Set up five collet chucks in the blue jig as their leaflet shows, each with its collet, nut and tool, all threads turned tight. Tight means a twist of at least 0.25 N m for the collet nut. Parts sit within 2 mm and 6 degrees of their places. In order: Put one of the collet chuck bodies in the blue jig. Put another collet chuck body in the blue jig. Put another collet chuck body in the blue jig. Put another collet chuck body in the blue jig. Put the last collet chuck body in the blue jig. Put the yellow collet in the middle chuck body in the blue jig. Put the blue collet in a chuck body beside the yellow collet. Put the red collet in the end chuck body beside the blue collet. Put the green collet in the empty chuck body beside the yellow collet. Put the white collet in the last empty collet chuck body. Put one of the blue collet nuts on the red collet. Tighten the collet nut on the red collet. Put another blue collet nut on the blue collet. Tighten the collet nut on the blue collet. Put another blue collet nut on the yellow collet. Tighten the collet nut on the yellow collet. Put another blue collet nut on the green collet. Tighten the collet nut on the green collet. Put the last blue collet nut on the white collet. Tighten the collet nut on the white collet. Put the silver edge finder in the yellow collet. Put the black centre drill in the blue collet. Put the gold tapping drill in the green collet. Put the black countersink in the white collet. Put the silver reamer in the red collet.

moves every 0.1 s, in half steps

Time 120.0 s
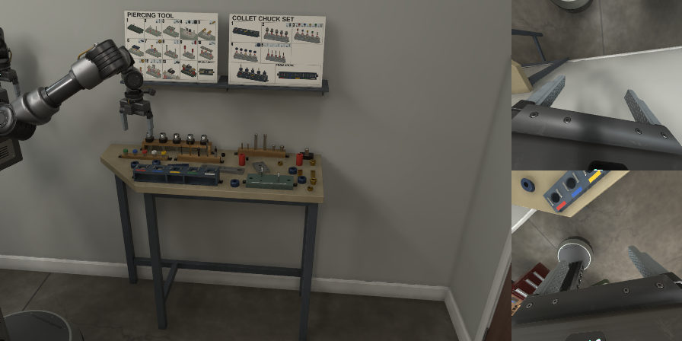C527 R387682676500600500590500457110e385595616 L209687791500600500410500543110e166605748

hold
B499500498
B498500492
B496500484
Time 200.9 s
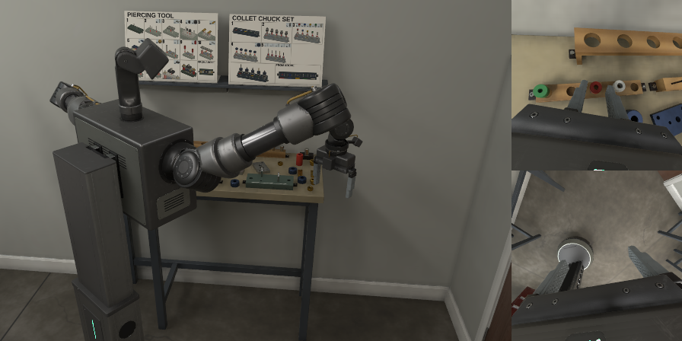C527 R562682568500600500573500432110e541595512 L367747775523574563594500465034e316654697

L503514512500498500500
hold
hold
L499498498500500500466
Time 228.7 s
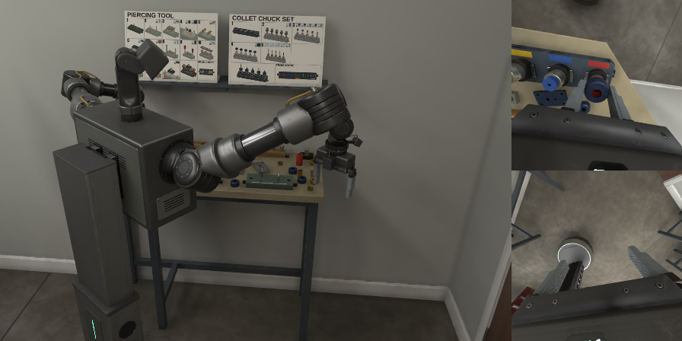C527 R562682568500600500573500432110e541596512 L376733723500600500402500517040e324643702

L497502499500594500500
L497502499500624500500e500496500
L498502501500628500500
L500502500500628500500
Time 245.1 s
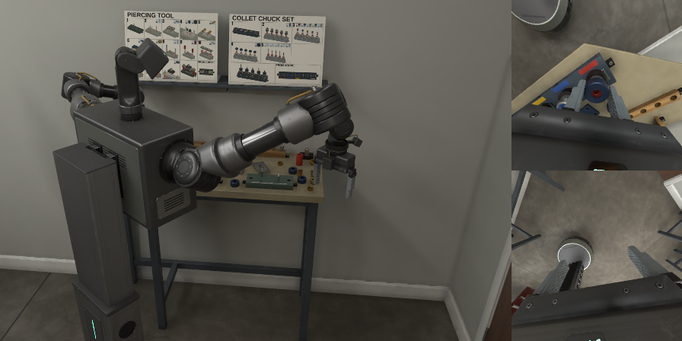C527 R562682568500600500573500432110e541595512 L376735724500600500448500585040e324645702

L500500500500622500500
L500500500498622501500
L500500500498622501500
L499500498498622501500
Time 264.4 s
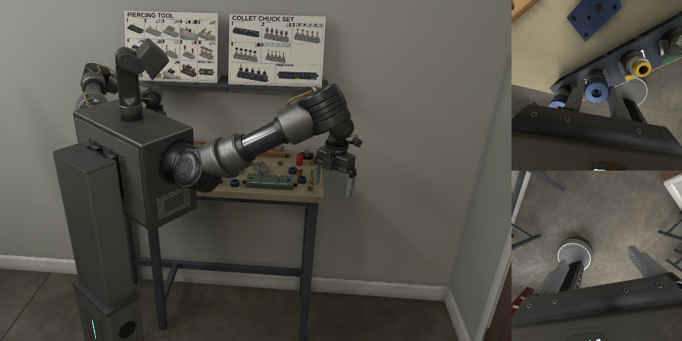C527 R562682568500600500573500432110e541596512 L395734722500600500569500428040e342638709

L497502499500628500500
L497502499500628500500
L497502499500628500500
L497502499500628500500
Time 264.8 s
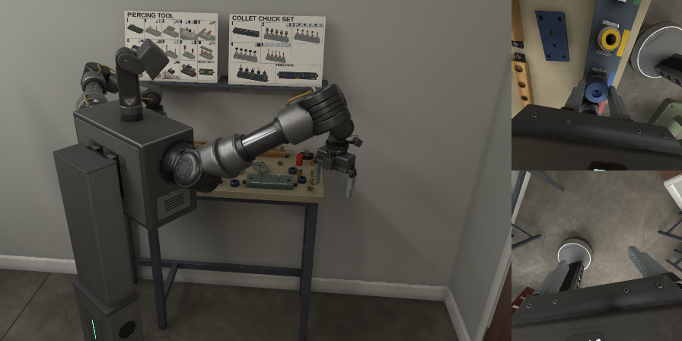C527 R562682568500600500573500432110e541595512 L395734722500600500480500402040e342637709

L497502499500628500500
L498502501500628500500
L498502501500620500500
L498502501500580500500
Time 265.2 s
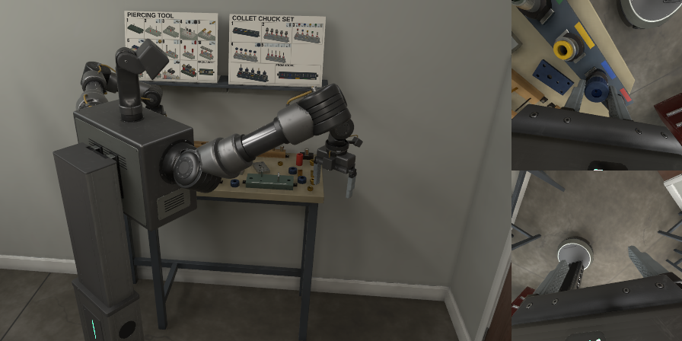C527 R562682568500600500573500432110e541595512 L395734722500600500413500451040e343637709

L498502501500534500500
hold
hold
L498502501500500500510
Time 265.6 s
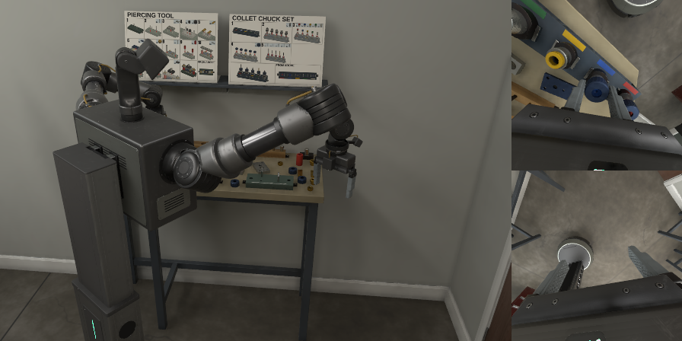C527 R562682568500600500573500432110e541595512 L395734722500600500407500464040e343637709

L498502501500494500507
L498502501500454500500
L500500500500408500500
L500500500500380500500e496506501
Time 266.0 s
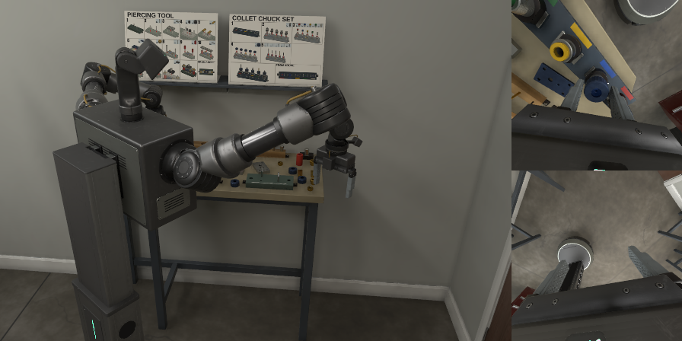C527 R562682568500600500573500432110e541595512 L395734722500600500415500448047e342638709

L500500500500374500500
L502500499500372500500
L499500498500372500500
L500498500500372500500e497502499
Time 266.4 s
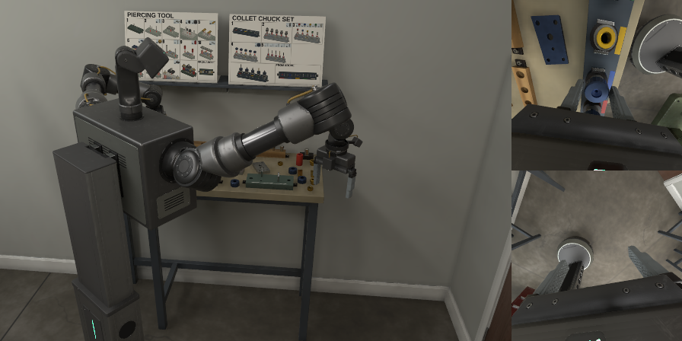C527 R562682568500600500573500432110e541595512 L395734722500600500494500400047e342640709

L500500500500374500500
L502500499500374500500
L500500500501372502500
L500498500501374502500
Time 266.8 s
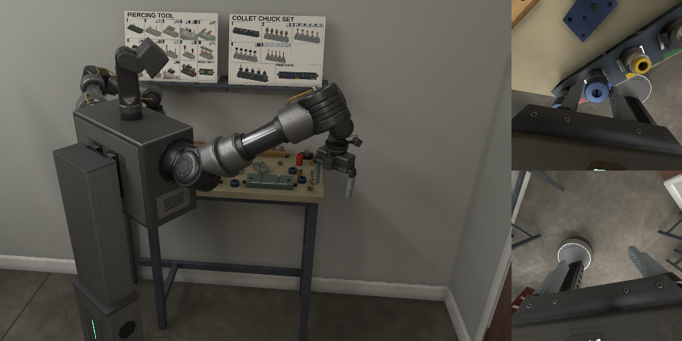C527 R562682568500600500573500432110e541595512 L395734722500600500571500429047e341641709

L500500500500372500500e497504499
L500500500500372500500
L500500500500374500500
L500500500500374500500
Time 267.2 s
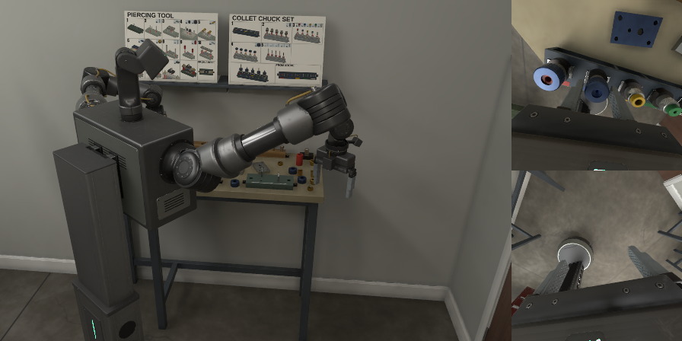C527 R562682568500600500573500432110e541595512 L395734722500600500600500508047e341642709

L500500500500374500500e496502501
L500500500500372500500
L500500500500372500500
L499502498500372500500
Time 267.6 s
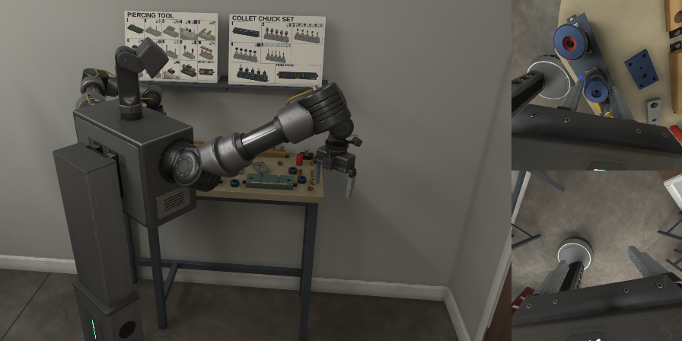C527 R562682568500600500573500432110e541595512 L395734722500600500568500573047e340643709

L500500500500372500500
Re498500501 L499500498500374500500e500502500
L500500500500380500460e503488501
L500498500500420500460
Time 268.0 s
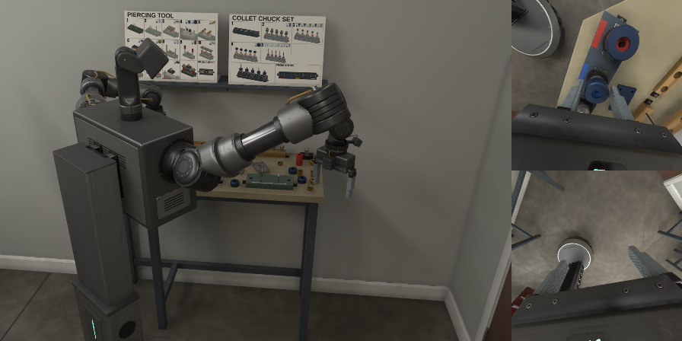C527 R562682568500600500573500432110e541595512 L395734722500600500480500598047e340644709

L500498500500470500460
L500498500500538500490
L500498500500592500490e503488501
L500498500500622500490
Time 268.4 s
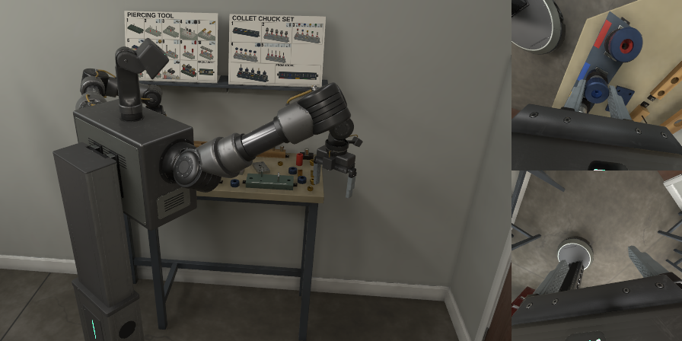C527 R562682568500600500573500432110e541595512 L395734722500600500492500600040e341643709

L500498500500626500500
L500498500500626500500
L499498498500628500500
L499498498500628500500e507488500
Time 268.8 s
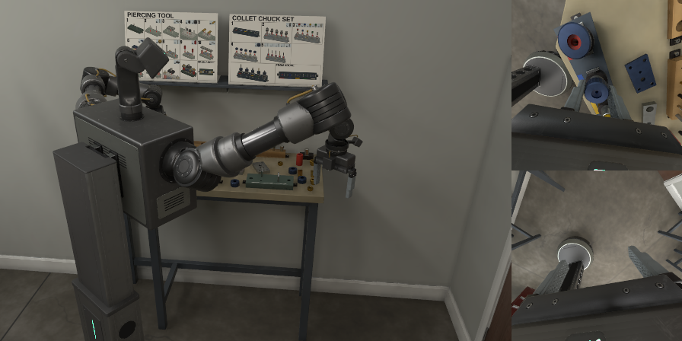C527 R562682568500600500573500432110e541595512 L395734722500600500570500571040e341642709

L499498498500626500500
L499498498500628500500
L499498498500628500500
L499498498500628500500e507490500
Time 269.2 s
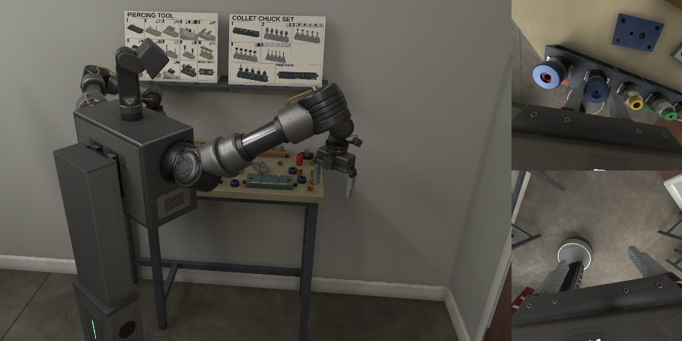C527 R562682568500600500573500432110e541595512 L395735722500600500600500493040e341640709

L499498498500626500500
L499498498501626502500
L499498498500628500500
L497498499500628500500e507488500
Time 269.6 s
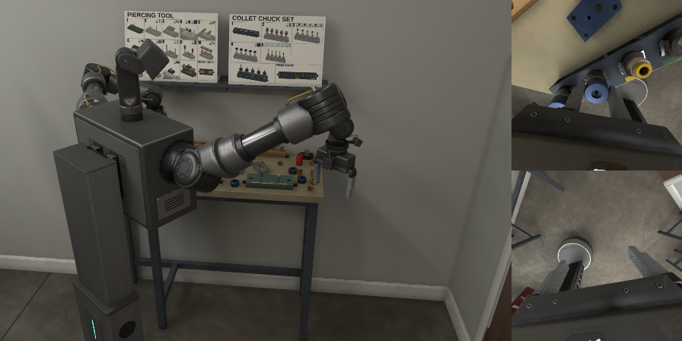C527 R562682568500600500573500432110e541595512 L395735722500600500561500421040e342638709

L497498499500628500500e500494500
L497498499501626502500
L497498499501628502500
L497498499500628500500
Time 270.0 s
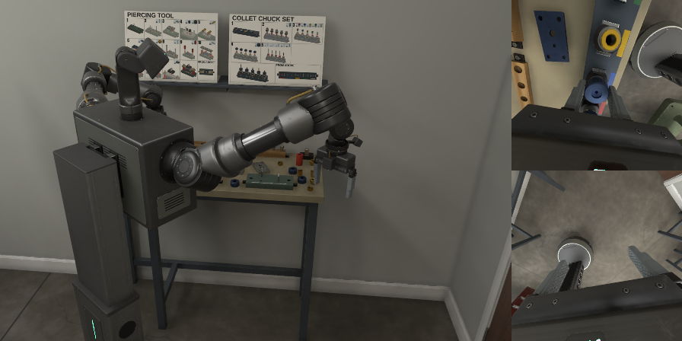C527 R562682568500600500573500432110e541595512 L395735722500600500480500402040e343637709

L497498499500628500500
L497498499500628500500
L497498499501620502510
L498498501501582502507
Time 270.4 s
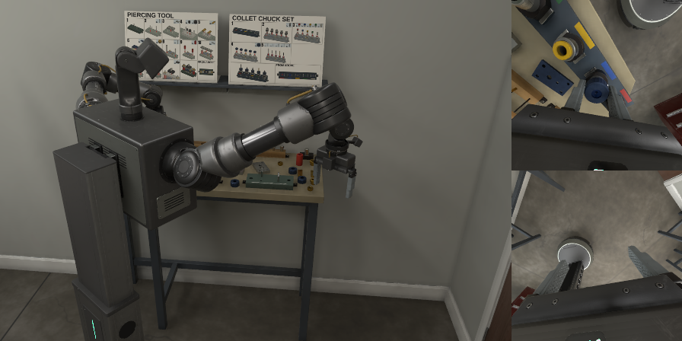C527 R562682568500600500573500432110e541595512 L395735722500600500413500450040e343637709

L498498501500530500500
L500500500500462500500
L499500498500410500500e500502500
L500500500500380500500
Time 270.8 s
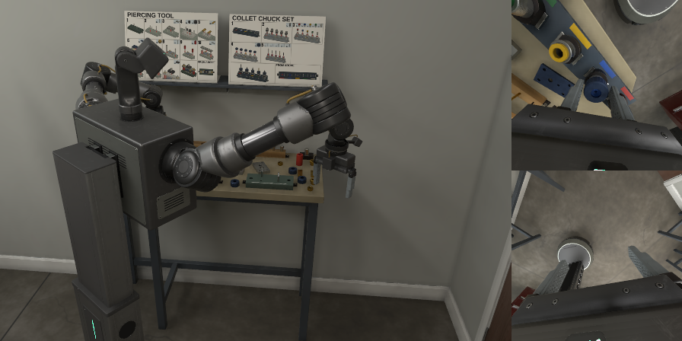C527 R561682568500600500573500432110e541595512 L395735722500600500420500440047e343637709

L500500500500372500500
L500500500500372500500
L500500500500374500500e500506500
L500500500500376500500
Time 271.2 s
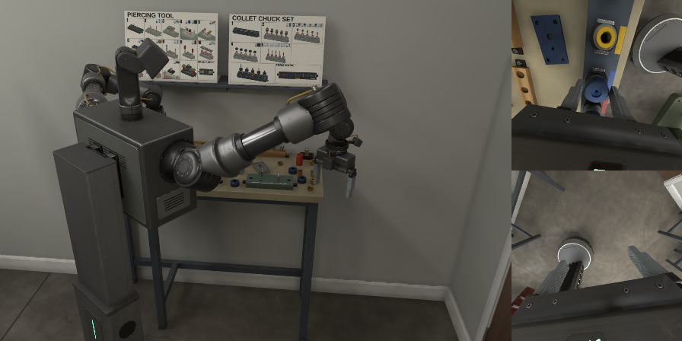C527 R562682568500600500573500432110e541595512 L395735722500600500493500400047e342639709

L500500500500374500500
L500498500500372500500
L500500500500374500500e500506500
L500500500500374500500
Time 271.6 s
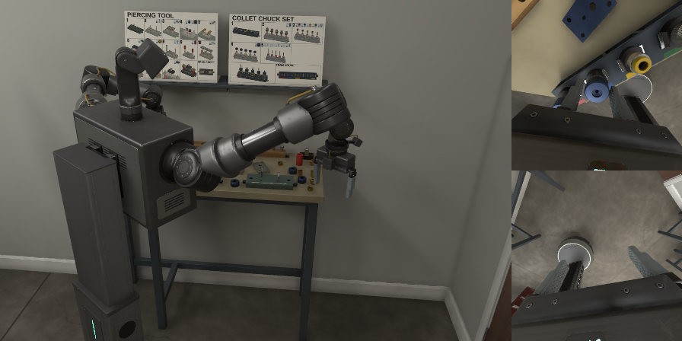C527 R562682568500600500573500432110e541595512 L395734722500600500570500428047e341640709

L500500500500374500500
L499500498500374500500
L500500500500374500500e497504499
L500500500500374500500
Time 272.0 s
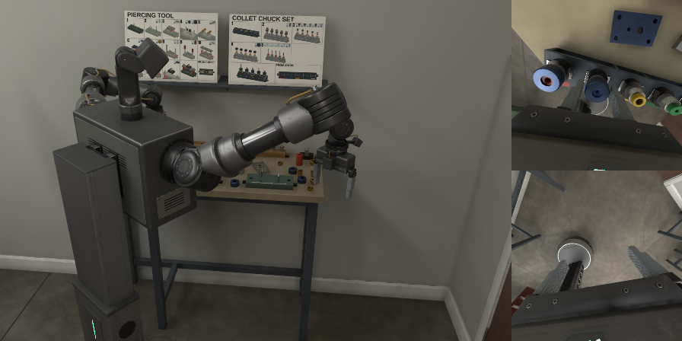C527 R562682568500600500573500432110e541595512 L395735722500600500600500506047e341642709

L500500500500376500500
L500500500500376500500
L499500498500374500500e497504499
L500500500500372500500
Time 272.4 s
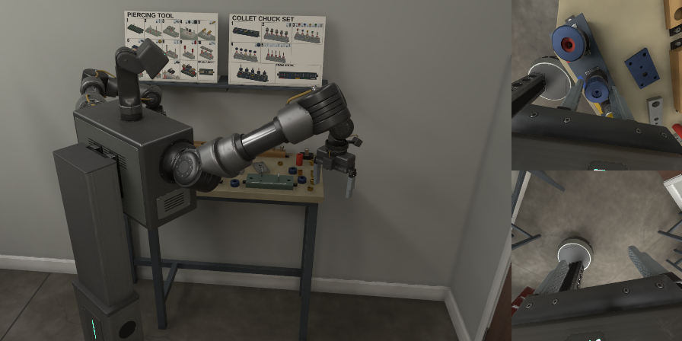C527 R562682568500600500573500432110e541595512 L395735722500600500562500578047e340643709

L500500500500372500500
L500500500498374501500
Re499500498 L500498500500374500500e500504500
Re500500500 L500500500500374500500e503496501
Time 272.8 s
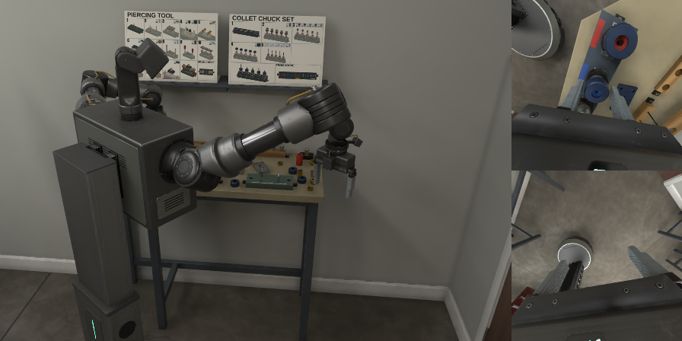C527 R562682568500600500573500432110e541595512 L395735722500600500482500598047e340645709

L500500500500382500460e503490501
L499500498500420500460
L499500498500462500460
hold
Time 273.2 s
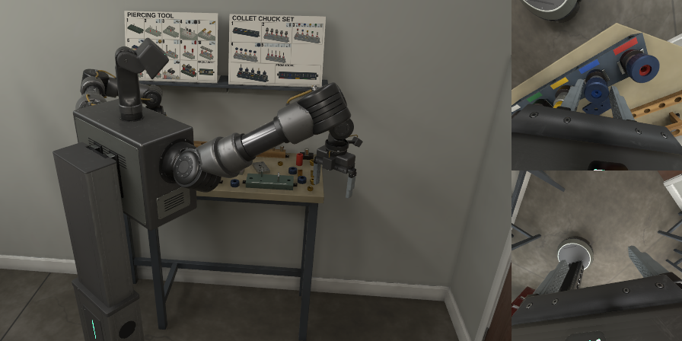C527 R562682568500600500573500432110e541595512 L395735722500600500431500573047e340644709

hold
hold
L500498500500500500460
L500498500500500500490
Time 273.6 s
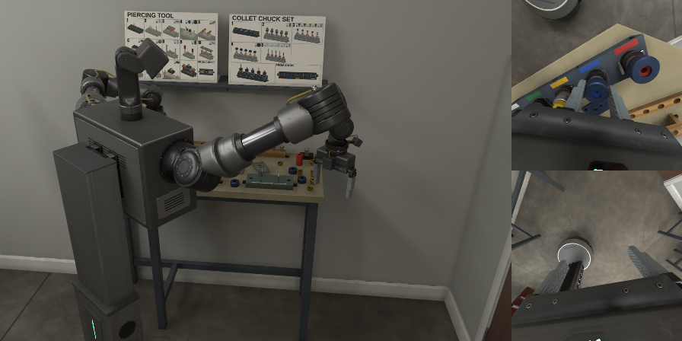C527 R562682568500600500573500432110e541595512 L395735722500600500431500572040e340644709

L500498500500500500490
L500498500500500500490
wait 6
L500498500500546500500
L500498500500592500500e500492500
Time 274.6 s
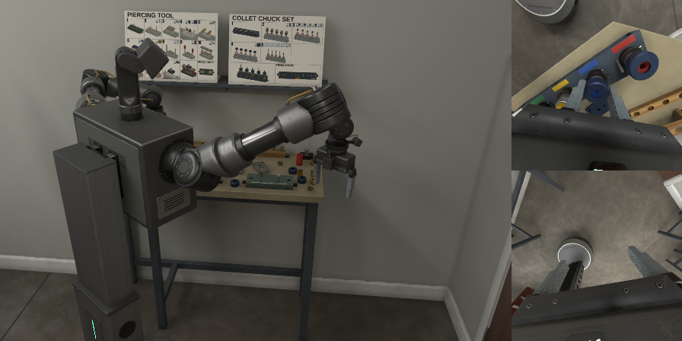C527 R562682568500600500573500432110e541595512 L395735722500600500445500584040e340644709

L500498500500620500500
L500498500500622500500
L500498500500622500500e503488501
L500498500500622500500
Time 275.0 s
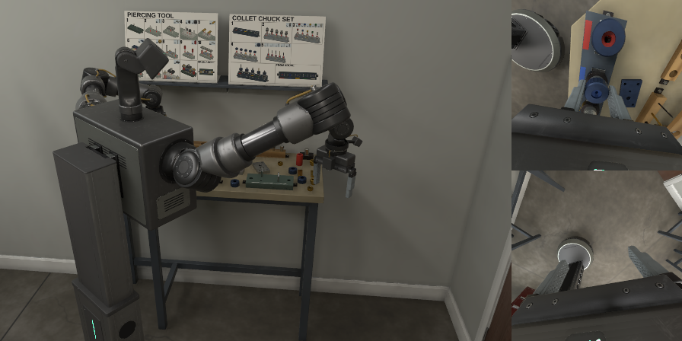C527 R562682568500600500573500432110e541595512 L395735722500600500523500597040e341642709

L499498498500622500500
L499498498500622500500
L499498498500622500500e504490499
L499498498500622500500
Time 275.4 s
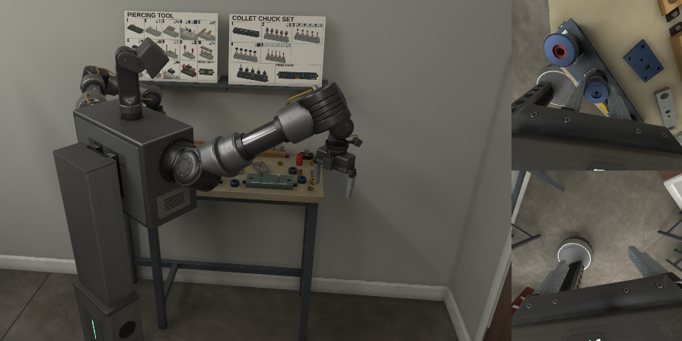C527 R562682568500600500573500432110e541595512 L395735722500600500581500558040e341641709

L499498498501624502500
L499498498501622502500
L499498498500622500500e507490500
L498498497498622501500
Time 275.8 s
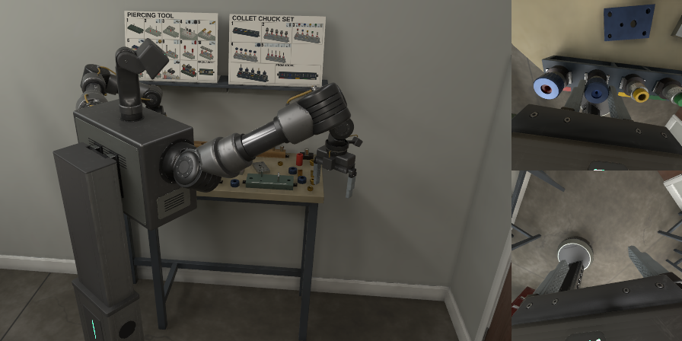C527 R562682568500600500573500432110e541595512 L395735722501600500595499470040e342639709

L498498497501622502500
L496498498501622502500
L496498498500622500500e507490500
L497498499498622501500e498498501
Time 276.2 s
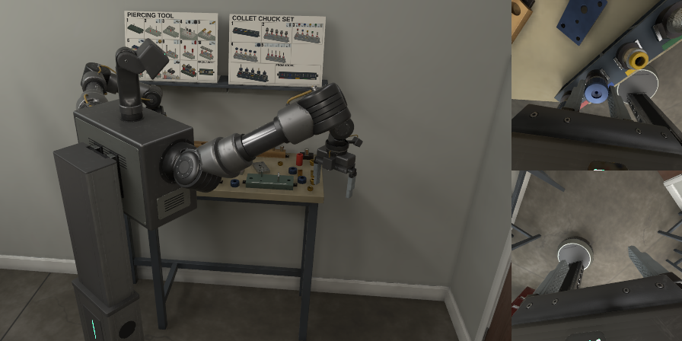C527 R562682568500600500573500432110e541595512 L395735722501600500552500415040e342638709

L497498499499622503500
L497498499501622502500
L496498501500622500500
L496498501500618500500
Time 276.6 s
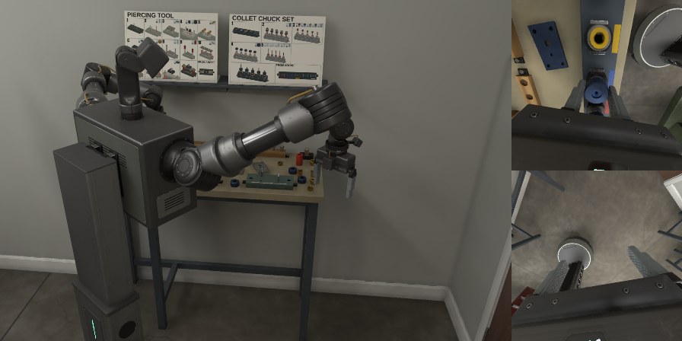C527 R562682568500600500573500432110e541595512 L395735722500600500472500404040e342638709

L496498501500594500500
L496498501501566502500
L498498501501536502500
L499498498500516500500
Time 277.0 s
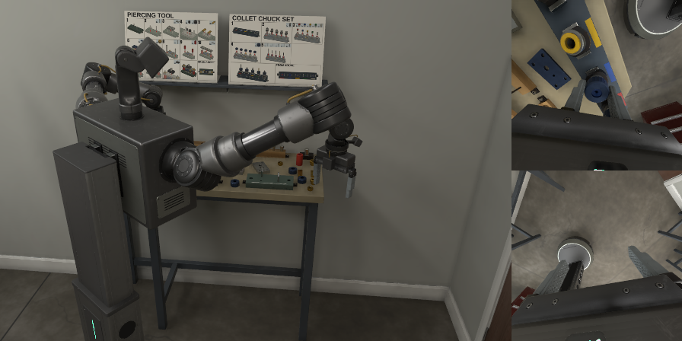C527 R562682568500600500573500432110e541595512 L395735722500600500430500429040e342637709

hold
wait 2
L499498498500502500512
hold
hold
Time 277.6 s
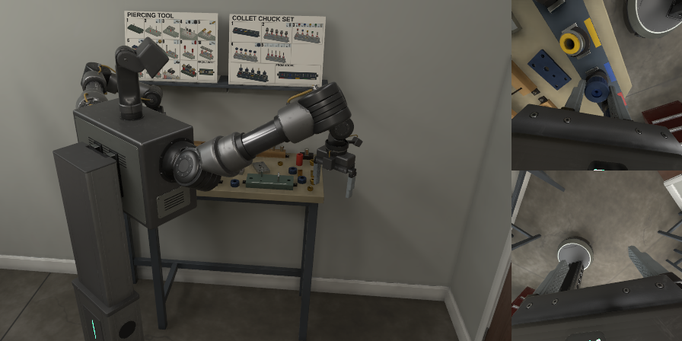C527 R562682568500600500573500432110e541595512 L395735722500600500430500429041e343637709

hold
hold
hold
hold
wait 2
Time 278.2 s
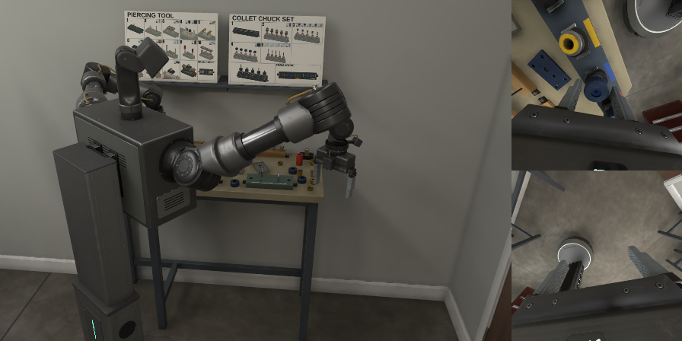C527 R562682568500600500573500432110e541595512 L395735722500600500429500430052e342637709

L502480499
L506462498500496500503
L527456497500486500500
L548462492498476501500
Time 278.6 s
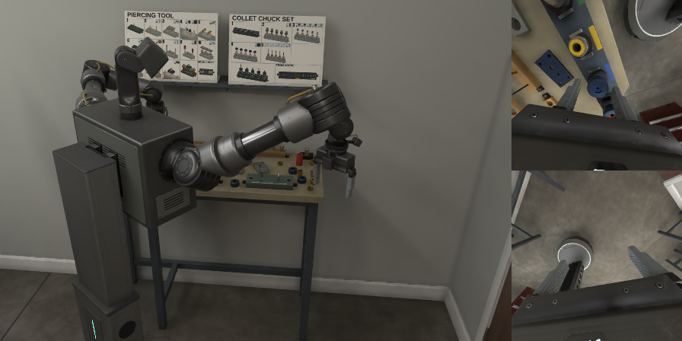C527 R561682568500600500573500432110e541595512 L398728721500600500433500426055e343635709

L578476487498464501500
L601486485500454500500
L618498481500448500500
L622500481500444500500
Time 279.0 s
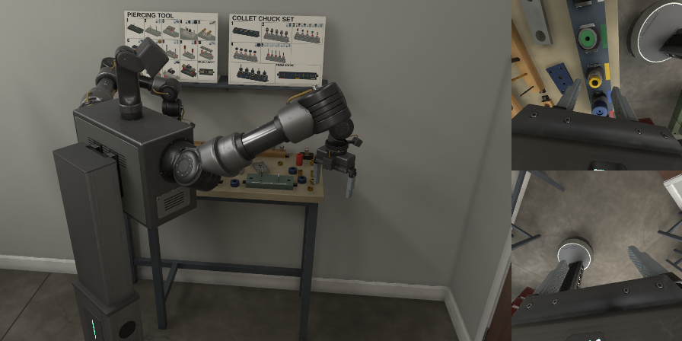C527 R562682568500600500573500432110e541595512 L418726719500600500459500409055e359633712

L625502479500444500500
L624502480500444500500e620500492
L625502479502442499500
L626500480502442499500
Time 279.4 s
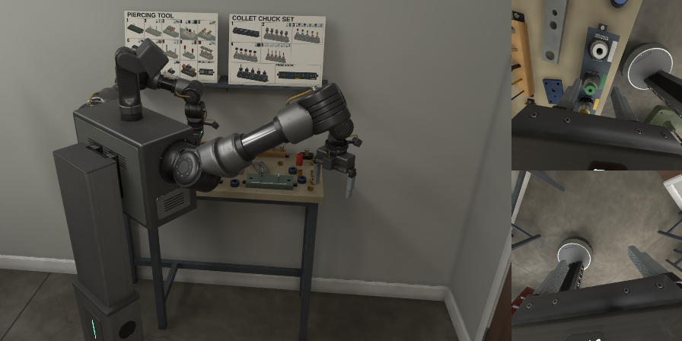C527 R562682568500600500573500432110e541595512 L442726715500600500497500400055e383634711

L625504479502442499500
L624514480500442500500e625512460
L619530480500442500500e619520454
L611546483502442499500
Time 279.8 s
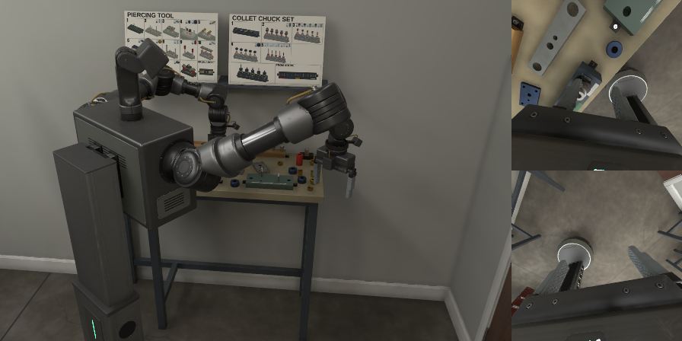C527 R562682568500600500573500432110e541595512 L466730711499600499536499407055e407637704

L595558484502446499500
L576562488502454499500
L549562494502470499500
L525558498502486499500
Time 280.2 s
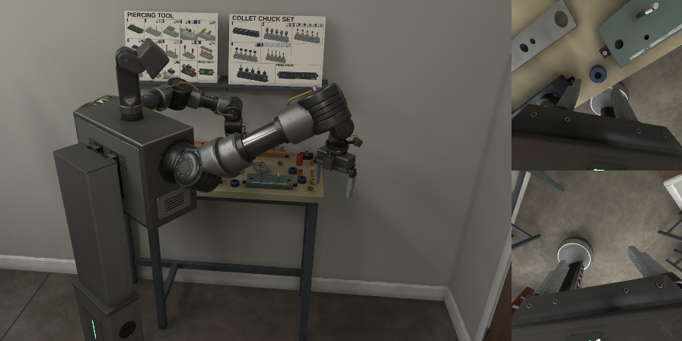C527 R562682568500600500573500432110e541595512 L480742709500600499560500420055e424648694

L508548502
L501538502
L498522501
hold
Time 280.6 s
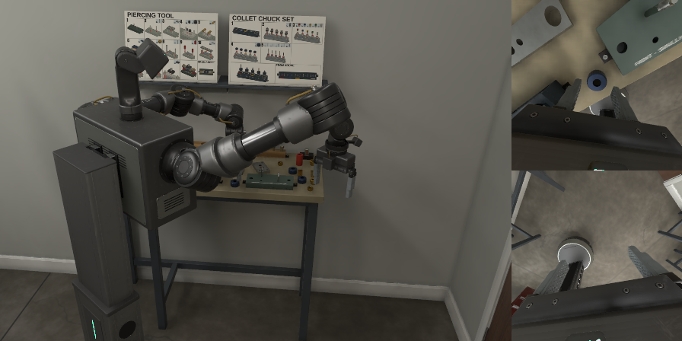C527 R562682568500600500573500432110e541595512 L480749709500600500560500420055e427654692

hold
hold
L501512502
L502524503
L501534502
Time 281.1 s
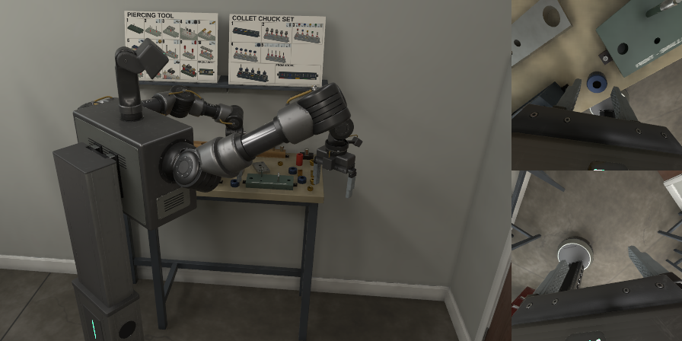C527 R562682568500600500573500432110e541595512 L480751709500600500560500420055e428656691

L500534500
L500530500
L500524500
hold
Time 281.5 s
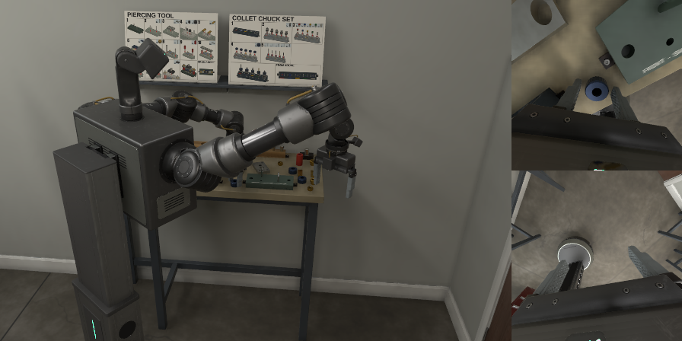C527 R562682568500600500573500432110e541595512 L481757709500600500560500420055e429660690

L500504500
hold
L498500501500500500460
L498500501500500500460
L498500501500500500460
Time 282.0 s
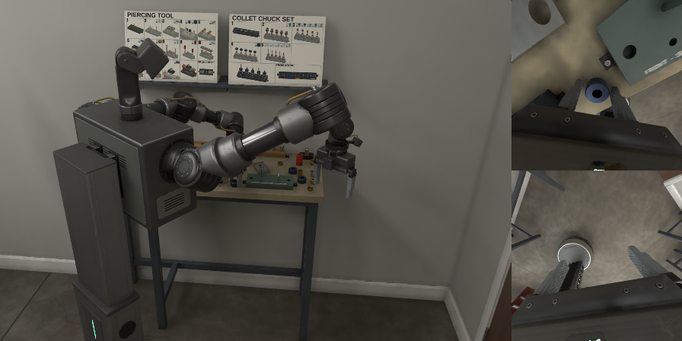C527 R562682568500600500573500432110e541595512 L481757710500600500560500420044e429660689

L500500500500500500460
L499500498500500500460
hold
hold
L500500500
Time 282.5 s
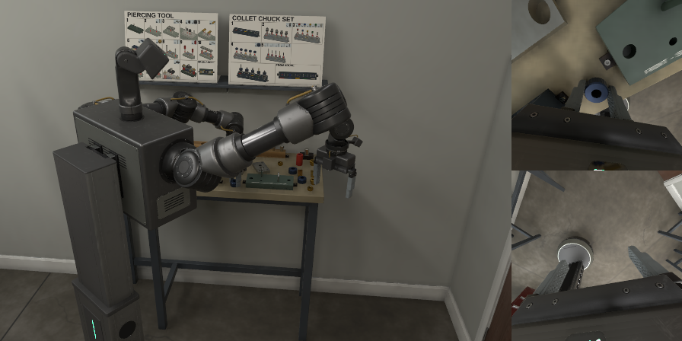C527 R562682568500600500573500432110e541595512 L480757709500600500560500420040e429660689

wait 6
L500502500
hold
hold
L500482500
L500460500500496500500
L499434503500478500500
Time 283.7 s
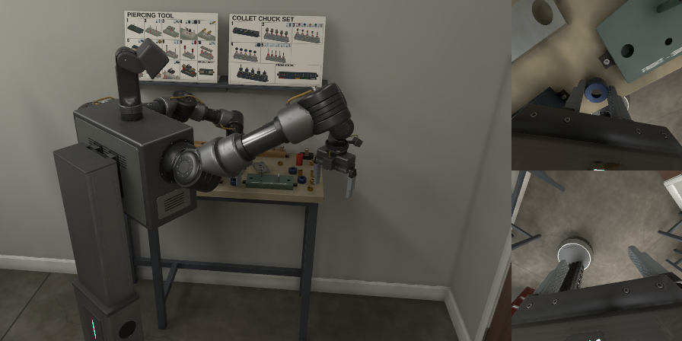C527 R562682568500600500573500432110e541595512 L481754710500600500561500420040e428658690

L497424499500456500500
L491428501500436500500
L482438502500424500500e472460523
L466444506500412500500e459450532
